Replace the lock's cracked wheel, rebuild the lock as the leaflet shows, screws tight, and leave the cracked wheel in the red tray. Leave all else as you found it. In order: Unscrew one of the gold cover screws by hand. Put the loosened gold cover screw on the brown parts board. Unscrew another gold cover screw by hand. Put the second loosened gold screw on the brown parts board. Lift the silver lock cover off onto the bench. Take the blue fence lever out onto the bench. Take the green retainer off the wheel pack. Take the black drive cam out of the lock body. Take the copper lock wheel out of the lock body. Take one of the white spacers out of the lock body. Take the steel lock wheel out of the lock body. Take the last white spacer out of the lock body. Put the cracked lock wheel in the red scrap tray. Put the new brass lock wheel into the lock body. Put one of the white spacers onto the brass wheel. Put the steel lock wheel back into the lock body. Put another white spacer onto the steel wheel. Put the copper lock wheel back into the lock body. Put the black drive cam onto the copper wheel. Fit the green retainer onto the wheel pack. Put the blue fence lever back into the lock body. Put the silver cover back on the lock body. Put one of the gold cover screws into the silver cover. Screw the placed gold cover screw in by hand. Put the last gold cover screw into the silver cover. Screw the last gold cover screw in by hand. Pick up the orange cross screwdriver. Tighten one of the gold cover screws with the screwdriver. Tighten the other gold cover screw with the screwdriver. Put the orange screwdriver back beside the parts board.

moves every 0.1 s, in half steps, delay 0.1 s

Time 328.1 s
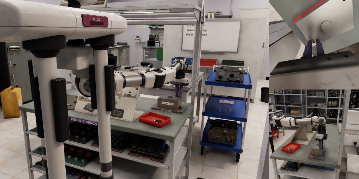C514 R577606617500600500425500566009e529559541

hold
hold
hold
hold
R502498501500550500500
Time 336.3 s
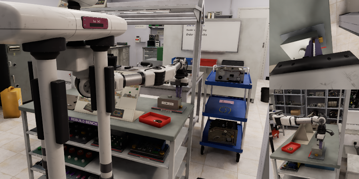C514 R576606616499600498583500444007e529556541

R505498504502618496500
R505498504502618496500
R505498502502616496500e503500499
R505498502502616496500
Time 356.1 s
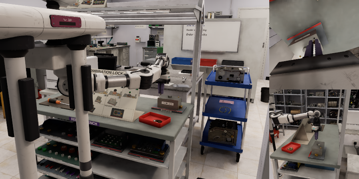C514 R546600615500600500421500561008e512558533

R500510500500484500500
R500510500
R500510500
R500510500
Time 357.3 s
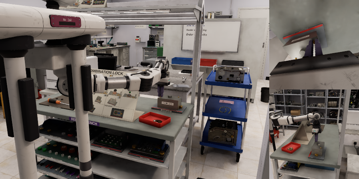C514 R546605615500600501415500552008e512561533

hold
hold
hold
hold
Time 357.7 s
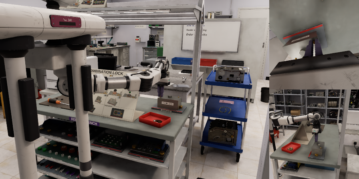C514 R546605615500600500415500553008e512561533

R500502500
hold
R500504500
hold
R500504500
hold
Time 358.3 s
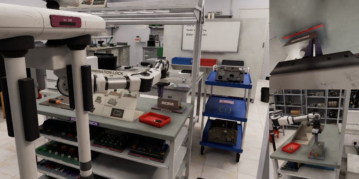C514 R546606615500600500415500553008e512562533

R502502501
R502504501
hold
R502504501
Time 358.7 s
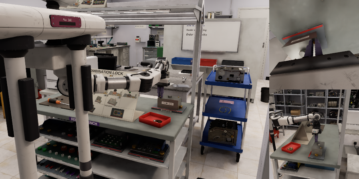C514 R546606615500600500415500552008e512562533

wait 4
R501504498
hold
hold
hold
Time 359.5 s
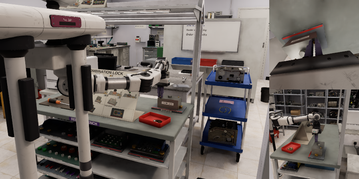C514 R546606615500600501415500552008e512562532

hold
R501506498
hold
R500504500
hold
R502504501
R504504500
hold
R503506499
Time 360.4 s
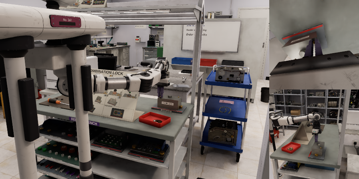C514 R546606615500600500415500552008e512562533

R503504497
hold
R502504496
hold
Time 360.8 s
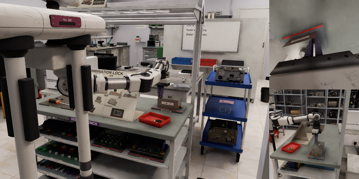C514 R546606615500600501415499552008e512562533

R500506496
hold
R497504497
R498504499
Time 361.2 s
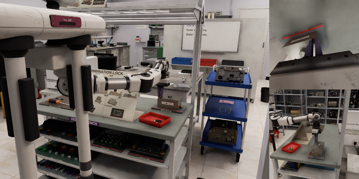C514 R546606615500600501415500552008e512562532

R498504499497500501500
R499504502
hold
R501506503
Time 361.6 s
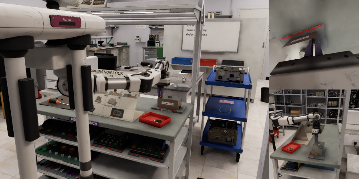C514 R546606615500600500415500552008e512562533

hold
R501504503
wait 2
R502504505
R501504507
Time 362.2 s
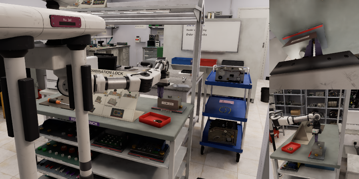C514 R546606615500600500415500553008e512562533

R500502500500500500500
hold
hold
hold
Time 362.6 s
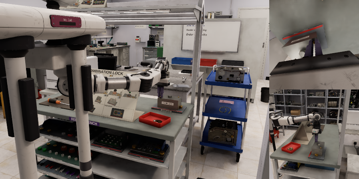C514 R546606615500600499415500553008e512562533

hold
R501502503500550500500
R501502503501598498500
R501502503503614499500e500508500
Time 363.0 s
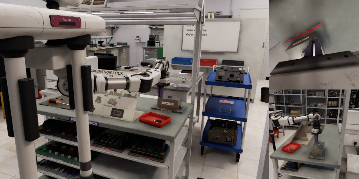C514 R546606615500600499431500572008e512563534

R502502501503618499500
R502502501501618498500
R499502502501618498500e499508502
R499502502501618498500
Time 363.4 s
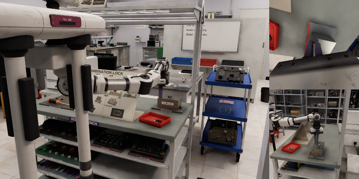C514 R546606615500600500511500599008e511565534

R501502503502618501500
R501502503502616501500e497512503
R501502503501616498500
R499502502501616498500e498508504
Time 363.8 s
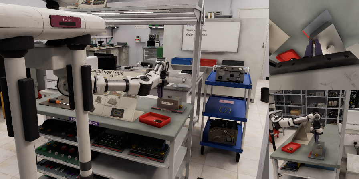C514 R546606615500600500584500554008e511567534

R499502502503618499500
R501502503503618499500
R501502503500616500500e495510506
R501502503502616501500
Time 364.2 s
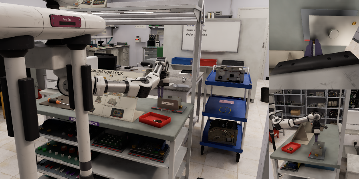C514 R546606615500600500595500468008e510570535

R501502503503616499500e498508499
R499502502501618498500e501498498
R499502502501618498500
R501500503502616501500e498508505
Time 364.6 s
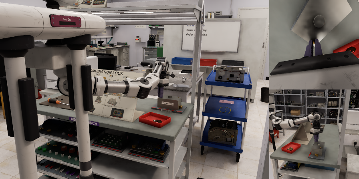C514 R546606615500600500535500406008e510570536

R501500503502616501500e501496498
R501500503501618498500e502492496
R499500502501618498500
R499500502503616499500e501504498
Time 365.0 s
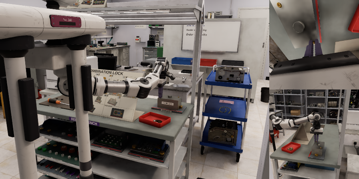C514 R546606615500600499450499413008e510570536

R499500502503616499500e503496497
R501500503501616498500
R501500503501608498510
R501500503501568498508e497506501
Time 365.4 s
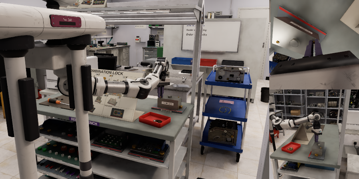C514 R546607615500600499402500483008e510571536

R499500502502514501500
R499500502502454501500
R502500501500408500500
R502498501500388500500e505484494
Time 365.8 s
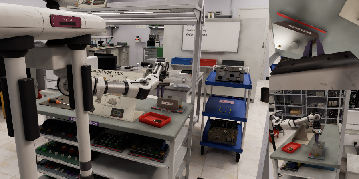C514 R546607615500600500403500477016e510572536

R500498500500384500500
R501500498500384500500
R501502498500382500500e505488494
R500500500498382499500
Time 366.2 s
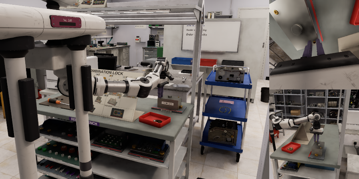C514 R546607615500600500455500411016e510569535

R500498500498384499500
R499500502499384502500e502488496
R500500500499384502500
R501500498499384502500e503484497
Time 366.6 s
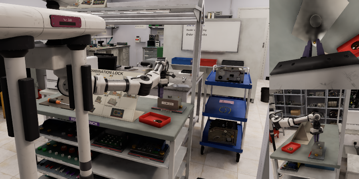C514 R546606615500600500541500409016e511567534

R500500500500382500500
R500500500500382500500
R500500500498384499500e501492498
R500500500498384499500
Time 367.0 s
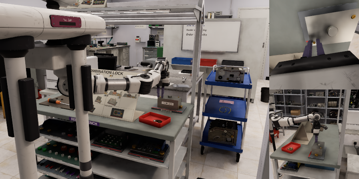C514 R546606615500600500597500475016e512565533

R500500500499384502500e501490498
R500500500499384502500
R501500498500384500500
R500500500500382500500e502492496
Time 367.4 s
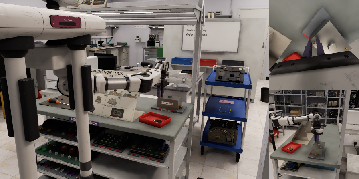C514 R546606615500600500581500558016e512563533

R500500500500382500500
R500500500500384500500e503486499
R500500500500384500500
R500498500500384500500
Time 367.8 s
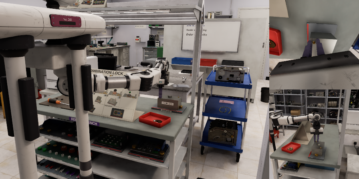C514 R546606615500600500506500600016e512561533

R500500500498384499500
R500502500498384499500e501492503
R500502500499390502484
R500498500499432502500
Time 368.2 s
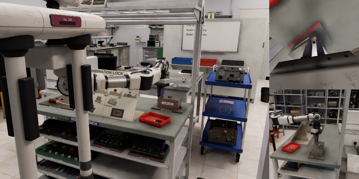C514 R546607615500600500427500568016e512560533

R500498500500478500500
hold
R500500500
hold
hold
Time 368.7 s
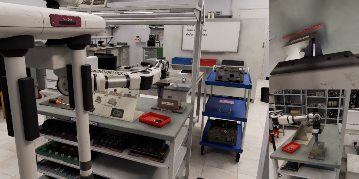C514 R546606615500600500415500553008e512559533

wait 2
R500500500500548500500
R500500500500598500500e499504502
R500500500501616498500
R500500500501616498500e500502496
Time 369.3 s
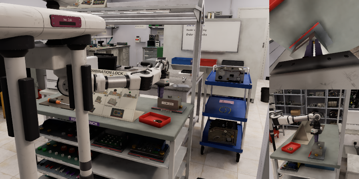C514 R546606615500600500449500586008e512560533

R500500500503616499500
R499500502502616501500
R499500502500618500500e497504501
R499500502500618500500
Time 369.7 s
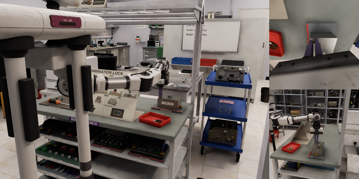C514 R546606615500600500534500594008e512561533

R499500502501616498500
R499500502501616498500e498508499
R501500503503616499500
R501500503503616499500e499506502
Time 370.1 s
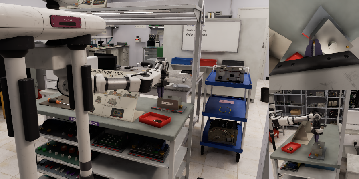C514 R546606615500600499594500534008e512563533

R501500503503618499500
R501500503503618499500e500506504
R501500503503616499500
R501500503503616499500
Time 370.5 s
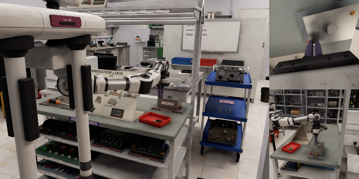C514 R546607615500600500586500448008e512564534

R501500503503618499500e500506504
R501500503501618498500
R501500503501616498500
R501498503503616499500e498510504
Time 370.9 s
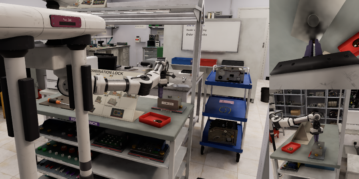C514 R545607615500600499514499401008e511566534

R501498503503616499500
R502498501503618499500
R502498501501618498500e497510503
R502498501501616498500
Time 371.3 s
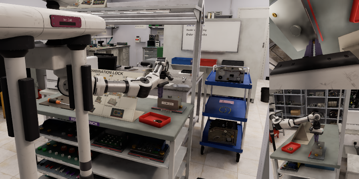C514 R546607615500600500432500427008e510569535

R502498501501616498500e496510505
R502498501503608499510
R502498501501568498508
R500500500501516498500
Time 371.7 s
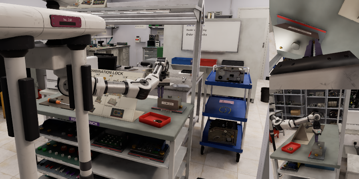C514 R546607615500600500400500498008e510572536

R500500500500454500500e504490495
R500500500500406500500
R500500500500388500500
R500500500500384500500e506484496
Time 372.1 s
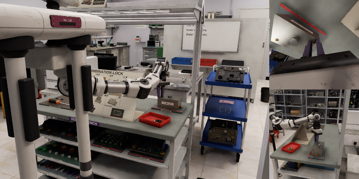C514 R546607615500600500410500457016e510571536

R500500500499384502500
R501500498499384502500
R500500500500382500500e504488495
R502500501500382500500
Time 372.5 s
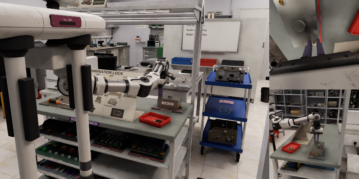C514 R546607615500600500476500403016e511568535

R500500500500384500500
R498500499498384499500e503488497
R500500500498384499500
R502500501499384502500
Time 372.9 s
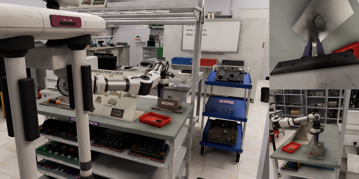C514 R546607615501600500560500420016e511566534

R500500500499382502500e503486499
R500500500500382500500
R500500500500384500500
R500500500500384500500e503490499
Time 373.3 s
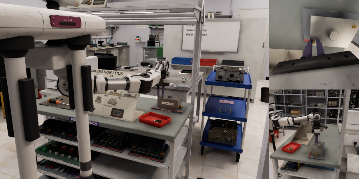C514 R546607615500600500600500496016e512564533

R500500500498384499500
R500500500498384499500
R500500500499382502500e500492500
R500500500499382502500
